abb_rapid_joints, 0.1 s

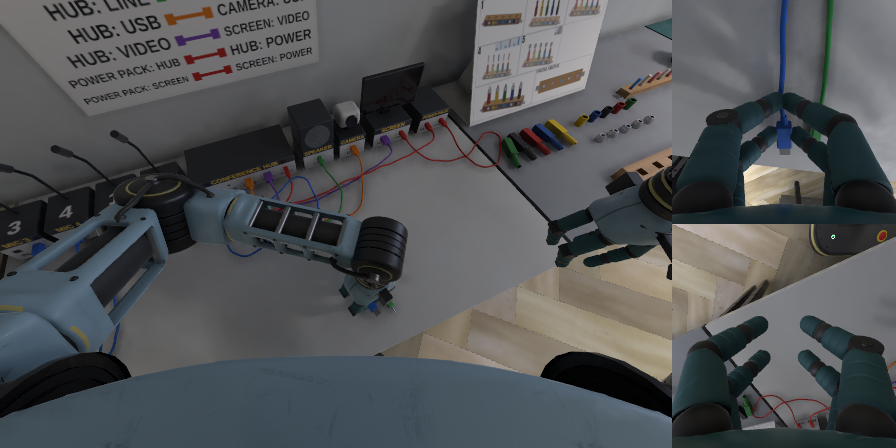R joints 62 111 -58 139 100 -86 -60, 290 -373 190, 1 0 -100, 0 100 0, 27, tips 18 -21 131, 19 22 131, -19 22 131, -19 -22 131. L joints 64 7 -95 112 -117 92 48, 263 -59 31, 0 0 -100, 54 -84 0, 0, tips 18 4 130, 19 -6 130, -19 -12 130, -19 13 130. Torso joints 668. Base. Head 0 60. Camera 119 -2 571, 50 0 -87, 0 -100 0
T_ROB_R: MoveAbsJ [62.4,111.1,-58.2,139.0,100.5,-86.0,-59.6], vmax, fine, tool0;
T_ROB_R: g_MoveTo 27.0;
T_ROB_R: Set_thumb [18.5,-21.3,130.9];
T_ROB_R: Set_index [18.6,21.9,131.0];
T_ROB_R: Set_middle [-18.6,21.6,130.7];
T_ROB_R: Set_ring [-18.6,-21.6,130.9];
T_ROB_L: MoveAbsJ [64.3,7.3,-95.2,111.9,-117.0,91.9,48.1], vmax, fine, tool0;
T_ROB_L: g_MoveTo 0.0;
T_ROB_L: Set_thumb [18.3,4.2,130.1];
T_ROB_L: Set_index [18.6,-5.9,130.4];
T_ROB_L: Set_middle [-18.6,-12.1,130.4];
T_ROB_L: Set_ring [-18.6,12.9,130.2];
Set_torso [668.1];
Set_base [0.0,0.0,0.0];
Set_head [-0.1,60.1];

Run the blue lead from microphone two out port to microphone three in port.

T_ROB_R: Set_thumb [18.5,-22.1,130.8];
T_ROB_R: Set_index [18.6,22.2,130.9];
T_ROB_R: Set_ring [-18.6,-22.1,131.0];
T_ROB_L: MoveAbsJ [65.8,7.1,-92.9,113.5,-114.5,94.2,48.9], vmax, fine, tool0;
T_ROB_L: Set_thumb [18.3,-25.7,107.3];
T_ROB_L: Set_index [18.6,36.2,91.4];
T_ROB_L: Set_middle [-18.6,31.5,93.7];
T_ROB_L: Set_ring [-18.6,-30.5,94.5];
Set_base [0.1,0.0,0.0];
Set_head [-0.1,60.0];
